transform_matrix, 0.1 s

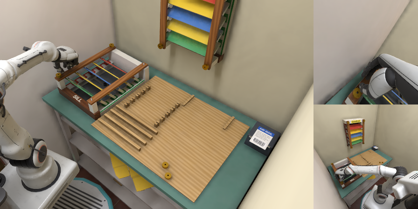R 544 203 153, 9 21 -97, 99 9 11, 21, tips 24 50 175, 33 92 178, 9 92 178, -14 57 94, -30 55 85. Base. Camera -261 -710 1034, 64 28 -72, 42 -91 2
matrix: -0.109 0.990 0.090 0.544 0.974 0.089 0.207 0.203 0.197 0.110 -0.974 0.153; gripper: 0.021; thumb: 0.024 0.050 0.175; index: 0.033 0.092 0.178; middle: 0.009 0.092 0.178; ring: -0.014 0.057 0.094; little: -0.030 0.055 0.085
base: 0.000 0.000 0.000

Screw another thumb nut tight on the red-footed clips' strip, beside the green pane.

matrix: -0.112 0.990 0.091 0.527 0.975 0.091 0.204 0.193 0.193 0.112 -0.975 0.151; gripper: 0.030; thumb: 0.017 0.041 0.176; little: -0.030 0.056 0.085
